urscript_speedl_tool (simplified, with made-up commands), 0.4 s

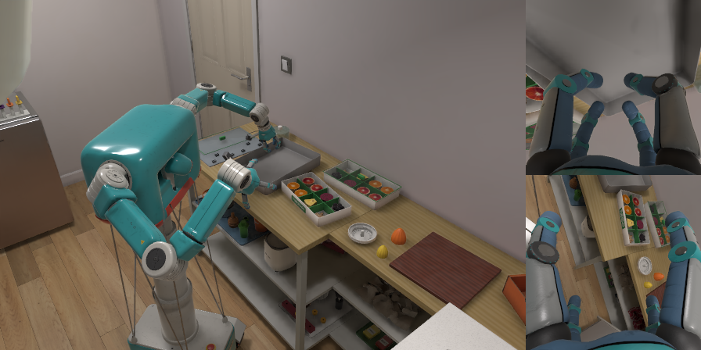R -57 763 1138, 17 64 75, 97 4 -25, 126, tips 0 -73 123, 72 0 123, 0 72 123, -72 0 123. L 14 1016 1832, 24 94 25, -86 9 50, 36, tips 0 25 123, 24 0 123, 0 -25 123, -24 0 123. Base. Camera 1172, -2 54 84, 100 3 0

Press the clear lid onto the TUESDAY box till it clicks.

right: speedl(in_tool([0.000, -0.001, 0.000, 0.00, 0.00, 0.00]), a=5)
right: rq_move(0)
right: set_thumb([0.000, 0.000, 0.000])
right: set_index([0.000, 0.000, 0.000])
right: set_middle([0.000, 0.000, 0.000])
right: set_ring([0.000, 0.000, 0.000])
left: speedl(in_tool([-0.099, 0.232, 0.039, 0.04, -0.05, -0.17]), a=5)
left: rq_move(181)
left: set_thumb([0.000, 0.000, 0.000])
left: set_index([0.000, 0.000, 0.000])
left: set_middle([0.000, 0.000, 0.000])
left: set_ring([0.000, 0.000, 0.000])
set_base([0.000, 0.000, 0.000])
